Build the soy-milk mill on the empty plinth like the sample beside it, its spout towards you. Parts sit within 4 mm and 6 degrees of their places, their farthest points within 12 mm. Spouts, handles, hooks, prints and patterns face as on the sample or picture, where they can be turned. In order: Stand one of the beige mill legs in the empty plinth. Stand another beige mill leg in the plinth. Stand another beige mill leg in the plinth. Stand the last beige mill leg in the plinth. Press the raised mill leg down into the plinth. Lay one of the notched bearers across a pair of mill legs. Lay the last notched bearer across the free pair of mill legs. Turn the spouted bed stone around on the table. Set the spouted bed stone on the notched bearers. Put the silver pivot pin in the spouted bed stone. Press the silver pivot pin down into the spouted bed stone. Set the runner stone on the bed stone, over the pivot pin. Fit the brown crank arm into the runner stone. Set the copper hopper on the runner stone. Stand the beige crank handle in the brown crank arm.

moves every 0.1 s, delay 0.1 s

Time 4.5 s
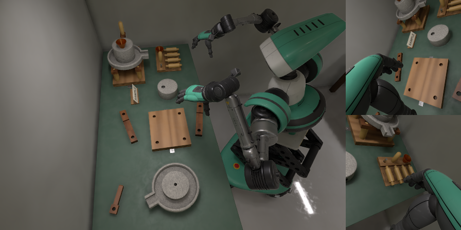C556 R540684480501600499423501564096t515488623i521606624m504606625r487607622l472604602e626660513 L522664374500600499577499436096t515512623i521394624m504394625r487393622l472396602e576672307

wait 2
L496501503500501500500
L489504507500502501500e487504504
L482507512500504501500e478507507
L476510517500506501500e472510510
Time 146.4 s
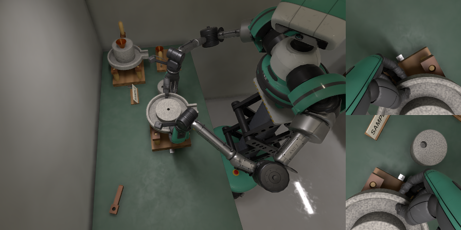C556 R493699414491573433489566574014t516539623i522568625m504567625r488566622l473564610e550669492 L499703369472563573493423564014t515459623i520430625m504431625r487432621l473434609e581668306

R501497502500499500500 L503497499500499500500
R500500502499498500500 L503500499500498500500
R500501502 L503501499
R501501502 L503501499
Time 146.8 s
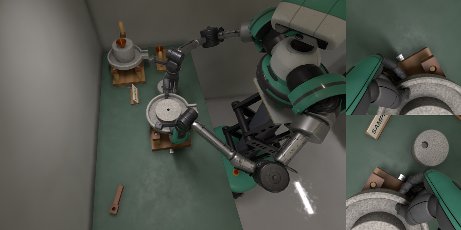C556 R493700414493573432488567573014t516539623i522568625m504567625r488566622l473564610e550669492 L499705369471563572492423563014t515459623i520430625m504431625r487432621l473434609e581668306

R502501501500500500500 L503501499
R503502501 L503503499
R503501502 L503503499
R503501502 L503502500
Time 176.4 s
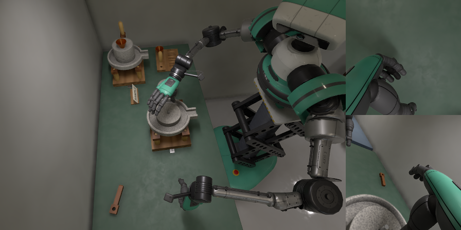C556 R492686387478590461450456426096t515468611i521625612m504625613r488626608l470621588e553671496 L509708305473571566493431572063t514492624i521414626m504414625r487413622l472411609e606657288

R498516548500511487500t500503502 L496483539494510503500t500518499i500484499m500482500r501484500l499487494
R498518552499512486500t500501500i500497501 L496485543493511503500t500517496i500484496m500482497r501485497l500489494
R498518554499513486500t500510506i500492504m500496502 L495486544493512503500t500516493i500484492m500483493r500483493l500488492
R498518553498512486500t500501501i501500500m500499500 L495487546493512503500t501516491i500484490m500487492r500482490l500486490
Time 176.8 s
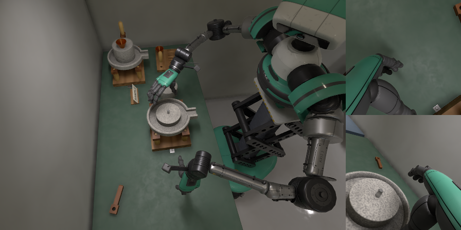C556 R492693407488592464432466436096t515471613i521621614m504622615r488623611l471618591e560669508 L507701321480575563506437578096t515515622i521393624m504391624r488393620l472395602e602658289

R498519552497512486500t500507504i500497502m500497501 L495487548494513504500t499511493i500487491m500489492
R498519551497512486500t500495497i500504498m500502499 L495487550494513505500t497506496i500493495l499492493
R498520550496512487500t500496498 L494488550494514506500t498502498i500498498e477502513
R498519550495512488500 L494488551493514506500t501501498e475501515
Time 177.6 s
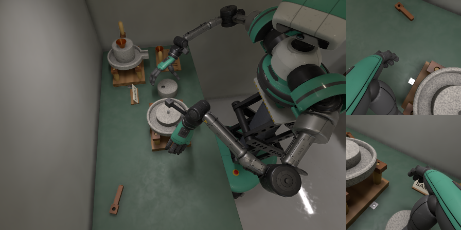C556 R491709448507588453407490466096t515471614i521621614m504622615r488623611l471618591e578661527 L503692362490584553545456578096t515528614i521378614m504378615r488377611l471381590e583661300

R499522543494510491500 L495490556496515508500e474501525
R499521538494508492500 L494490556496515509500e475500526
R500520527496506495500 L494492556497515509500e477499528
R500515516498504497500 L495493556497515509500e479499529
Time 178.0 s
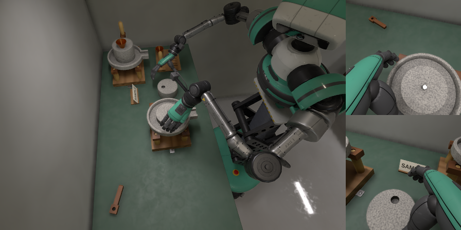C556 R491718464511582444402499479096t515471614i521621614m504622615r488623611l471618591e584658530 L501688385491586550566467568096t515528613i521378614m504378615r488377611l471381590e572661311

R500508506 L496495554498514509500e481500529
R501503501 L496498553499514510500e484501528
R500500500500500500500 L495501552499514510500e486501528
L495503552500514509500e488502528
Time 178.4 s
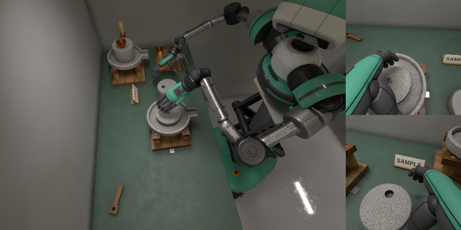C556 R491721467511582443402500481096t515471614i521621614m504622615r488623612l471618591e585659530 L499686407490586550582479553096t515528613i521378614m504378615r488377611l471381590e564660323

L495507551501513509500e490504528
L495511549501513509500
L495517545501512508500
L496522542502511507500
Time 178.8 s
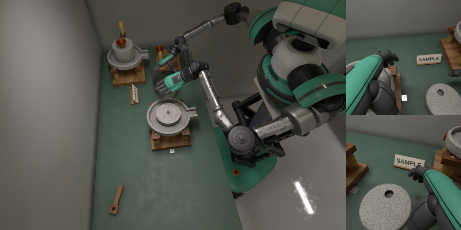C556 R491721467511582443402500482096t515471614i521621614m504622615r488623612l471618591e585659530 L497690429489585552593490536096t515528613i521378614m504378615r488377611l471381590e560662335

L496527537502510506500
L497532532502509506500e501512518
L497536525502507505500
L498539518502505504500
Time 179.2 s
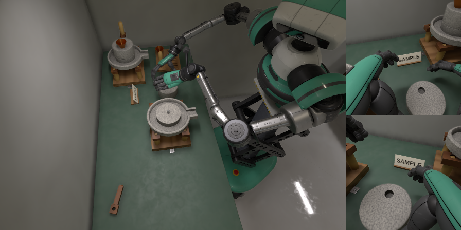C556 R491721467511582443402501482096t515471614i521621614m504622615r488623612l471618591e585659530 L496701444490583555597497522096t515528613i521378614m504378615r488377611l471381590e560666344

L498540511
L499539507501501501500
L499531503e505510506
L500522501
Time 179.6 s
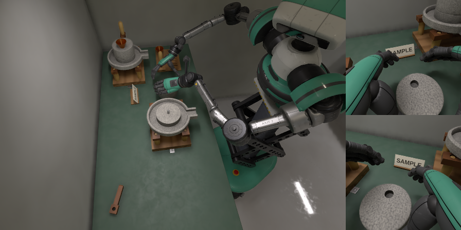C556 R491721467511582443402500482096t515471614i521621614m504622615r488623612l471618591e585659530 L495717449490582556598499518096t515528613i521378614m504378615r488377611l471381590e562673349

L499511499
L500504499500500500500
hold
hold
L500500500
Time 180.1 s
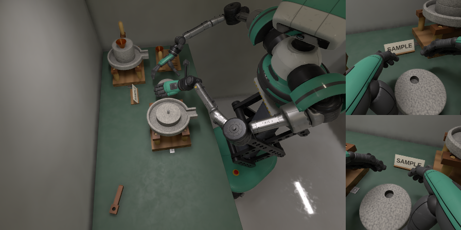C556 R491721467511582443402500482096t515471614i521621614m504622615r488623612l471618591e585659530 L495721449490582557598500518096t515528613i521378614m504378615r488377611l471381590e563675350

L500501500
R501504499 L500505501
R501510498 L500510501
R501515497 L500514501
R500517497 L500517502
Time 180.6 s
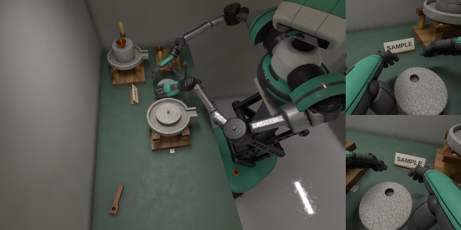C556 R491723466511582443402501482096t515471614i521621614m504622615r488623612l471618591e584660530 L495724449490582556598500518096t515528613i521378614m504378615r488377611l471381590e563675351

R501518497 L499518502
R501518497t500503501i500498501m500498502r500497502l500498502 L499518503501501501500t500497502i500502502m500502502r500503502l500502502
R501514496t500504502i500499501m500499501 L499515503t500496502i500502501m500501500l500503503
R501510495t501516507i500493504m500496502 L499510504t501484507i499508503m500504501
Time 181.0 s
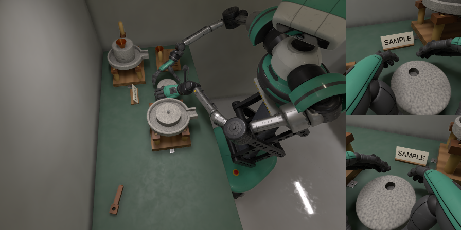C556 R492731465511581443402501482096t515473614i521621614m504621616r488621613l471617592e584664528 L495731450490581557598500517096t515527614i521379615m504379616r488378612l471382591e565678353

R501505496t500501501i500500501m500499500 L500505503t500498501i500502501m500501500
Rt500511504i500495502m500496501 Lt501488505i500507504m500504502
Rt500493497i500502500m500500501 Lt501478507i500512505m500507503
Rt500504501i500496502m500498501r500495504l500495504 L500499500t500504499i500500501m500502503r500503502l501502502
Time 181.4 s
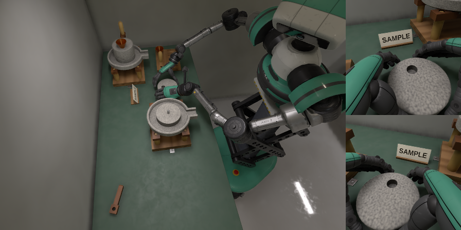C556 R492733464511581443402501482096t515482619i521617617m504618617r488620613l471616593e583666527 L495733451490581557599500517096t515516619i521386618m504382617r488380613l471384593e566679355

Rt500494498i500501500m500500501r500498502l500497502 Lt500510497i500498501m500501503r500504503l501504504
Rt500501501i500495503m500496503r500495503l500495504 Lt500513494i500493497m500501503r500504503
Rt500500501r500494504l500495504 Lt500507496m500504503r500504503l500505504
Rt500502502i500496503m500496503l500494504 Lm500505503r500505503l500504503
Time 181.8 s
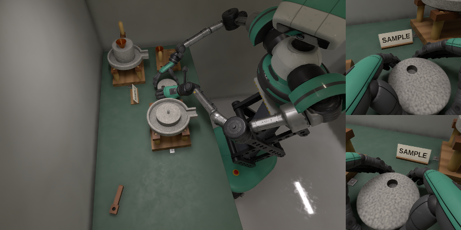C556 R492733464511581443402501482096t515479618i521615619m504616619r488616617l471612597e583666527 L495733451490581557598500517096t515523617i521384618m504385621r488384616l472388597e566679355

Rt500502501i500496503m500496503r499494503l501495503 Lm500505503r500505503l500504503
Rt500502501i500496503m500495503r499493502l501495503 Li500499500m500505503r500505503l500504503
Rt500506503i500495503m500495503r500494502 Li500499500m500505502r500504503l500506504
Rt500504503i500498501m500495503l500498502 Lm500505501r500505502l500506504
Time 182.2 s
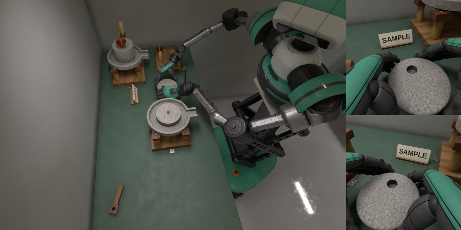C556 R492732464511582443402500482096t515482620i521613621m504611623r487607621l472605602e583666527 L495733451490581557598500517096t515525616i521382617m504391624r488390620l472393600e566679355

R502501500500499500500t500505502i500498500m500495502r500494501 Lm500505501r500506501
R502501499t500501500m500495501r500495500l500499501 Lm500504501r500506500l500503502
R502501499t500500499m500495500r500496500l500498501 Lm500505500r500506500l500504502
Rm500495500r500496500l500497502 Lm500504500r499506500
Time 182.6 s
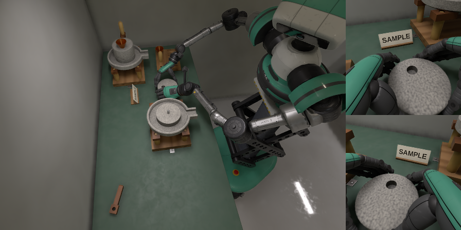C556 R491732464511582443402500481096t515484621i521612622m504605625r488601622l472603603e583666527 L495733451490581557598500517096t515525616i521381617m504397626r488397621l472399604e566679355

Rm500495500r500496500 Lt500494503i500505502m500501500r499497500l500497498
Rt501500500m500495500r500496500l500501500 Lt501478508i500513505m500505501r500495500
Rt500499500m500495500r500496500l500499500 Lt502462509i499521507m500511501
Rm500499500r500496500l500497502 Lt503459505i499521505m500512500
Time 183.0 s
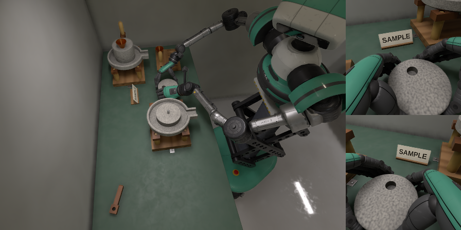C556 R491732464511582443402500481096t515483620i521610622m504599625r488596622l472600604e583666527 L495733451490581557599500517096t514514621i521393621m504399626r488395621l472397603e566679355

Rt500518504i500487504m500495500r500502500 Lt504462503i500516503m500515500
Rt501536505i500477506m500490500 Lt502458501i500522505m501520499r500505500l500504502
Rt502549502i500470506m500485500 Lm501521499
Ri500470506 Ll500503502
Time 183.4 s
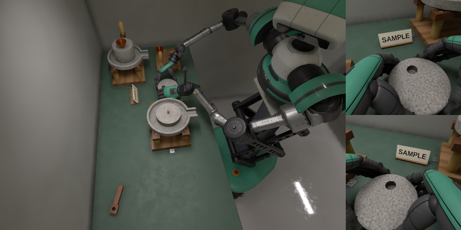C556 R491732464511582443402500481096t514486622i520608623m504598625r488597622l472598606e583666527 L495733451491581558599500516096t515511623i521393622m504398626r488398621l472399604e566679355

Rm501486500
Ri501473505m501485500
hold
hold
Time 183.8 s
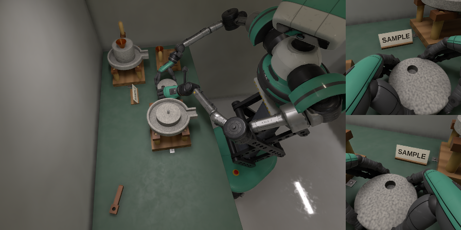C556 R491732465511582443402501481096t515488623i520606624m504598625r488597622l472598606e583666527 L495733451491581558599500516096t515510623i521392622m504398625r488400621l472400605e566679354

R504502495 L499501503t502462500i499525505m501522499
R505502493 L499501505
R505503491 L499501507
R505503489 L499501508e498497509
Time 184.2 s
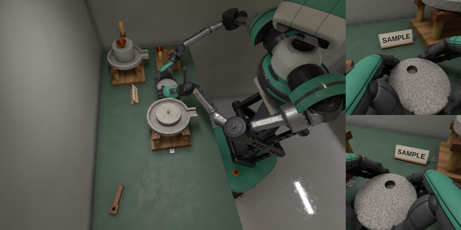C556 R491732465511582443402500482096t514489623i519608623m503598625r488597622l472598606e583665527 L495733451490581557599500517096t513510623i521393622m503399625r488400621l472400605e566679355

Rt502546500i501471506m501486500 L500501508
R506503489 Lt504458500i500522504m501518500
hold
hold
R506499490 L501497507
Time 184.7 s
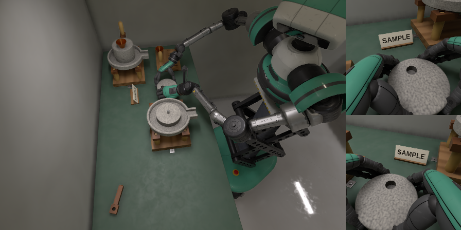C556 R491732464511582443402501483096t512489623i518609623m502599625r488597622l472598606e583665527 L494732451490582557598500518096t510510623i519393622m502399625r488400621l472400605e565678356

R506494490 L501492507
R505489490 L501488507
R504486491 L500484507
R504489491
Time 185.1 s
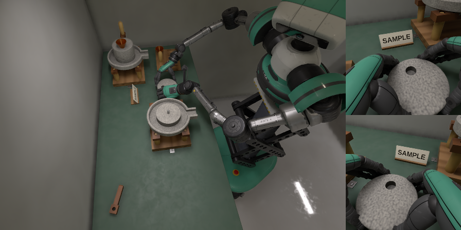C556 R491731464511582443401501483096t511490623i518609623m501599625r488597622l472598606e584664528 L494732451490582556598499518096t507510622i518393622m501398625r488400621l472400605e565678355

L501489506
hold
R504497492
R504496492 L500492507
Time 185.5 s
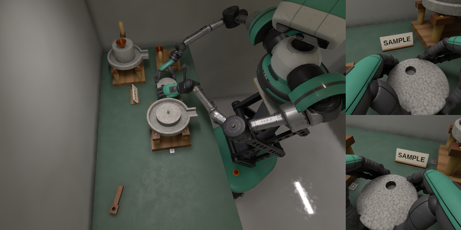C556 R491728464510582443401500483096t510490623i518608623m501600625r488597622l472598606e584663528 L494730451490582557598499519096t507509622i518392622m501398625r488400621l472400605e565678355

R504492492 L501488507
R504486491t507544500i501472506m503484500 L501482506500501501500
R503477489499495500500 L501473504500499501500
R503470487499493500500e495492501 L501465502501497501500e493488498
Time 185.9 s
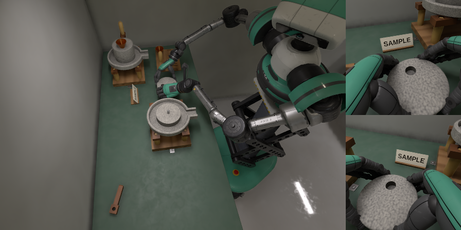C556 R491726464510582443401500483096t510491623i518608623m501600625r488597622l472598606e584662529 L494728451489582556598500519096t507509622i518392622m501398625r488400621l472400605e564677355

R502464486499491500500e494492500 L502460501501495500500e492487498
R502462485499490499500e493494499 L502457501500494500500e492486500
R502461484499489499500e491497497 L502456500500493501500e492487501
R502459483498488499500 L502455499500493501500e492485502
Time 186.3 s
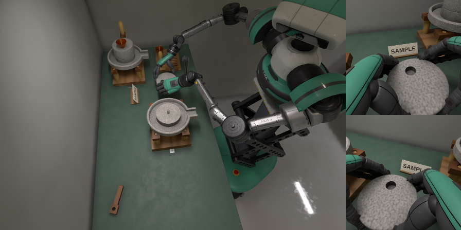C556 R491714462515582444403500475096t510491623i518608623m501600625r488597622l472598606e582659529 L494716449485582555596499528096t506509622i518393622m501398625r488400621l472400605e562673353

R502459483498488499500t509544500i501472506 L502454499500493501500
R503458483499488499500t506544500i502471506 L501453498500492501500
R503457482499488499500 L501453498500492500500
R503457482499488499500 L501452498500492500500e491479508
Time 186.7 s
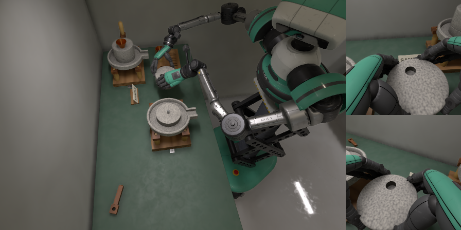C556 R489699458522581445407501463096t510491623i518608623m501600625r488597622l472598606e579658528 L495700447479583552592499540096t505509622i518392622m501398625r488400621l472400605e560669353

R503456482499487499500 L501451498500492501500e488469506
R503456482499487499500 L501451498500492501500e487460505
R504459482499487499500 L500454498499492501500e488456505
R505464483499488500500 L500459498499493501500e491457505
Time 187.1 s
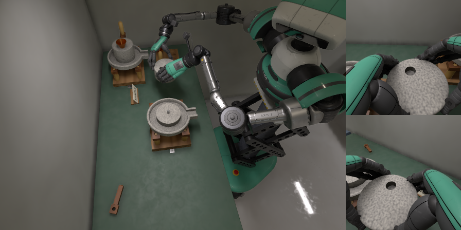C556 R488682454530580448413501451096t509491623i518608623m501600625r488597622l472598606e571657524 L495683444473583548586498552096t505509622i518392622m501398625r488400621l472400605e556658354

R506473486499490500500 L500468500500495501500e494465505
R506481488 L499476501e497476503
R507490490500494499500 L498486502500500500500
L498490503
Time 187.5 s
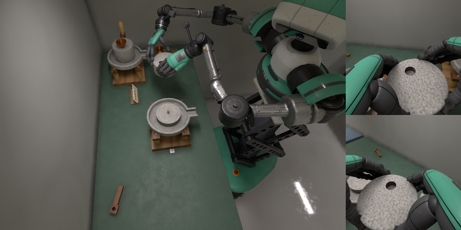C556 R488672452535579450418501443096t508491623i518608623m501600625r488597622l472598606e566656520 L495673442469584544580499559096t504509622i518392622m501398625r487400621l472400605e553645354

hold
hold
hold
B499497506
B498492516
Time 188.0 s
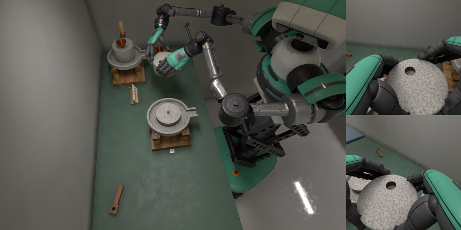C556 R488671451536579451418501442096t508491623i517608623m501600625r488597622l472598606e565656519 L495672441469585544580498560096t504509622i517392622m501398625r487400621l472400605e553644355

B496486529
B495480541
B494474552
B493469561
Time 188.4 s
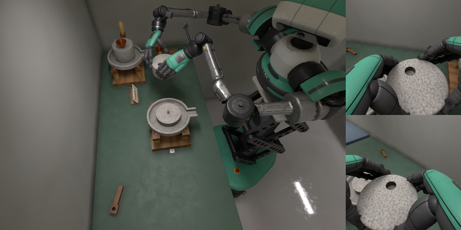C556 R486671446540579454423502437096t509491623i517608623m501600625r488597622l472598606e558656519 L494672436466584541575498566096t504509622i517392622m501398625r487400621l472400605e558644355

B492466568
B492463575
B492461580
B492459582
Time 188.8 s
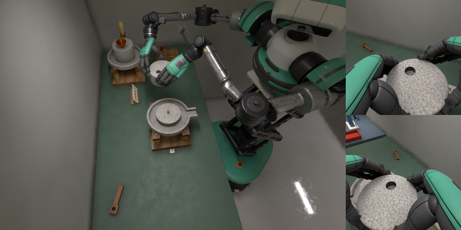C556 R482671432548579462436501423096t509491623i517608623m501600625r488597622l472598606e539656518 L492672425459585534562498579096t504509622i517392622m501398625r487400621l472400605e571644356

B492459582
B492460581
B492462579
B492464574
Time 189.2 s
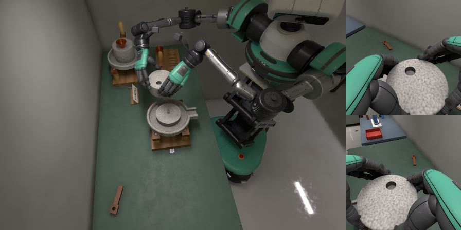C556 R482671415555579474456501410096t509491623i517608623m501600625r488597622l472598606e517656511 L493672410452585524542498591096t504509622i517392622m501398625r487400621l472400605e586644361

B492467566
B493472557
B495477548
B496482537
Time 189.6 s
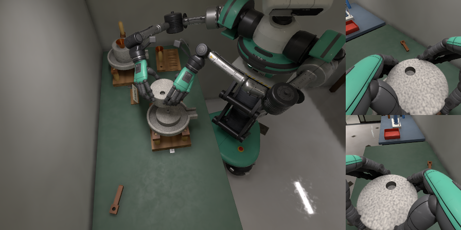C556 R485671400559579485474501403096t509491623i517608623m501600625r488597622l472598606e501656502 L497672398448585514523498597096t504509622i517392622m501398625r487400621l472400605e597644368

B497487525
B498494512
hold
hold
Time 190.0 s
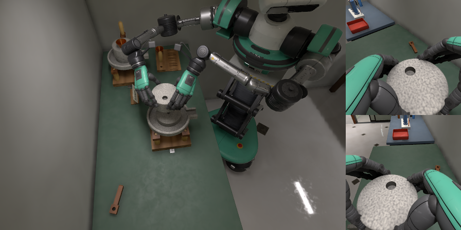C556 R486671395560579490482501402096t508491623i517608623m501600625r488597622l472598606e494656497 L499672393448585510515498599096t504509622i517392622m501398625r487400621l472400605e601644371

hold
hold
hold
hold
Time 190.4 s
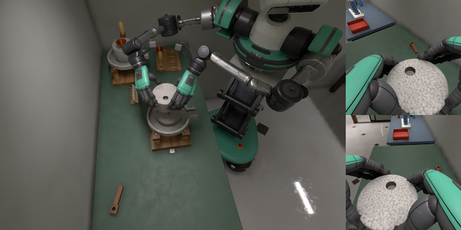C556 R487671394560579490482502402096t508491623i517608623m501600625r488597622l472598606e495656497 L499672392447585510516498599096t504509622i517392622m501398625r487400621l472400605e601644371

hold
hold
R512499498500495500500 L497495501500500502500
R512502497500493500500 L497498501500498502500e497492502
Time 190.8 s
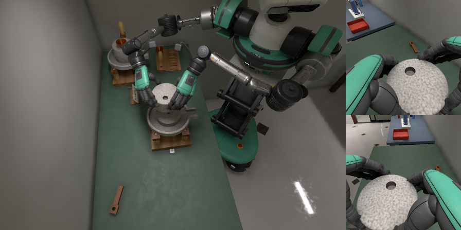C556 R486671395560579490482502402096t508491623i517608623m501600625r488597622l472598606e495656497 L499672393447584510515498599096t504509622i518392622m501398625r487400621l472400605e601644371

R513506496500490500500 L498503501499495502500e496488503
R514510495500487500500 L499506501499493502500e494487505
R515514494500486500500 L500510500500491502500e493490506
R515516494500486500500 L500511499500491501500e493496507
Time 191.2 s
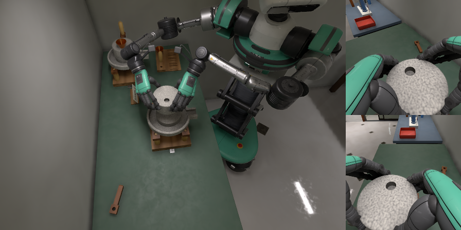C556 R487675393561579496491502400096t508492623i517607623m501600625r487597622l472598606e495657493 L500676393446584505506498600096t503509622i517392622m500398625r487400621l472400605e600642372

R514515496500489500500 L499510499499494501500e495501506
R512511498500492500500 L497507499499497501500t511459501
hold
R511501501 L496496500
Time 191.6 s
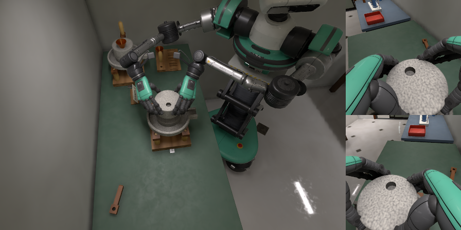C556 R488681392561579502500502400096t507492623i517607623m501600625r487597622l472598606e495659488 L501682392446584500497498600096t503509622i517392622m500398625r487400621l472400605e598642374

hold
hold
R510501500500496500500 L495497499500501502500
R510506500501495500500 L495502498501500502500
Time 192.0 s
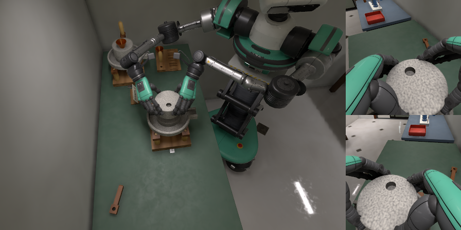C556 R489681392561579502500502400096t507492623i517607624m501599625r487597622l472598606e495659488 L501682392446584500496498600096t502509622i517392622m500397625r487400621l472400605e598642374

R510510500 L495505498
R510510500 L495506498
R510511500500496500500 L495506499500501501500
R511511501 L496507499
